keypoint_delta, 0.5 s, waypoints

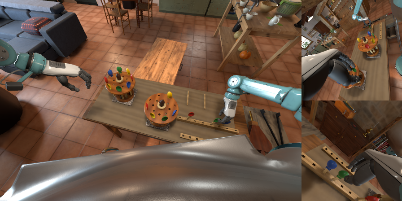R 427 598 249, 0 100 0, -26 0 -97, 24, tips 15 27 125, 21 66 125, 4 66 125. L -296 356 286, 0 100 0, -86 0 -50, 28, tips 15 -25 125, 22 -68 126, 4 -68 125. Base. Camera 782, 0 85 52, 100 0 0

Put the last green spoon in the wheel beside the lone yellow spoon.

R503532500501500504499500495t500501500i500500500m500500500 L500500500496500498503500503t500501500i500501500m500500500
